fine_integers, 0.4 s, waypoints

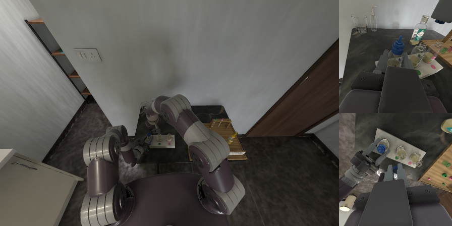R 462 51 200, 1 0 -100, 49 -87 1, 14. L 483 107 92, 85 -49 -19, -50 -86 -1, 39. Base. Head -6 49. Camera 21 -6 892, 66 -7 -75, -10 -100 0
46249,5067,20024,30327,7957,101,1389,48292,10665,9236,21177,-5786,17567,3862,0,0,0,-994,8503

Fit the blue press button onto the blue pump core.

48061,10747,19603,30002,9339,149,49,48298,10630,9234,21149,-5780,17565,19,-2,1,-1,-989,8501
